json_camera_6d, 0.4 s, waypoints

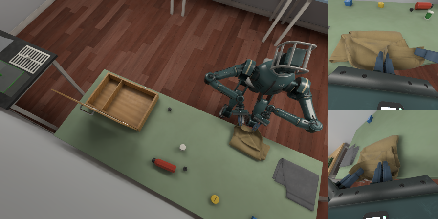R 631 121 1420, 4 100 5, -89 1 46, 4. L 732 164 1400, -55 82 17, -72 -57 40, 4. Base. Camera 2235, -1 -40 -91
{"right": {"position": [0.631, 0.121, 1.420], "rotation": [-0.457, 0.067, -0.887, -0.889, 0.010, 0.459], "gripper": 0.004}, "left": {"position": [0.732, 0.164, 1.400], "rotation": [-0.419, -0.097, -0.903, -0.723, -0.566, 0.396], "gripper": 0.004}, "base": [0.000, 0.000, 0.000]}

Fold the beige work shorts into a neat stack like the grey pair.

{"right": {"position": [0.628, 0.118, 1.402], "rotation": [-0.456, 0.067, -0.887, -0.889, 0.012, 0.458], "gripper": 0.000}, "left": {"position": [0.730, 0.162, 1.382], "rotation": [-0.422, -0.086, -0.902, -0.724, -0.568, 0.393], "gripper": 0.000}, "base": [0.000, 0.000, 0.000]}
